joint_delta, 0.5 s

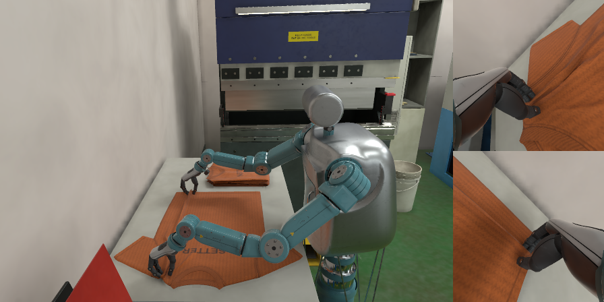R joints 54 23 -8 57 26 -64 -5, 675 -384 16, 0 1 -100, 100 -2 0, 17, tips 16 26 124, 21 56 125, 4 59 125. L joints 56 13 -23 62 18 -66 13, 687 228 17, 0 0 -100, -100 2 0, 19, tips 15 -25 125, 21 -59 126, 4 -59 125. Torso joints 263. Base. Camera 418 1170 811, 3 -94 -34, -100 -3 -3

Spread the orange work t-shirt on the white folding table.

R500499499493500505498483t499508500i500491499m500492500 L500499499494499504499481t500489499i500511499m500510500
